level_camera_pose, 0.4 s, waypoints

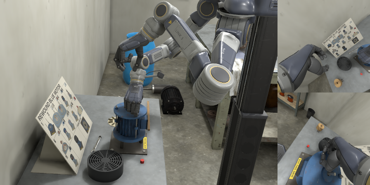R 28 707 1256, 0 100 0, -17 0 -99, 0, tips 18 35 106, 19 56 108, 6 44 73, -10 40 65, -22 39 59. L -13 418 1089, -3 100 -1, 99 2 -12, 26, tips 15 -27 124, 24 -67 125, 7 -67 125, -10 -40 66, -21 -39 59. Base. Camera 898, 2 43 90, 100 -5 0
R507677564500600500483500401000t500500500i500500500m500500500r500500500l500500500 L497604522497600499599502488026t500500500i500500500m500500500r500500500l500500500 B500500500

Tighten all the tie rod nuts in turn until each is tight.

Rt500505498i501493497m500500498r500501497l501501498 L497604522497600499599502487026t501500500i500500499m500499500
